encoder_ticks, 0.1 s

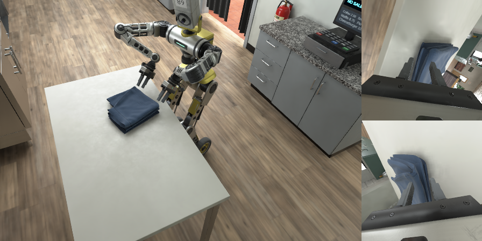R joints 96 33 -126 142 -157 85 32, 373 -110 866, 71 6 -70, -70 -1 -71, 42. L joints 102 23 -130 140 -151 85 42, 370 94 866, 71 -4 -70, 70 1 71, 42. Torso joints 368. Base. Camera 1164 1035 1937, -51 -48 -72, -71 70 3
3139,2420,615,3662,267,3018,2409,42,3207,2306,566,3645,326,3017,2530,42,368,0,0,2048

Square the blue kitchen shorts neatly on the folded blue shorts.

3166,2434,642,3665,335,2996,2386,42,3238,2327,587,3650,383,2981,2494,42,368,0,0,2048
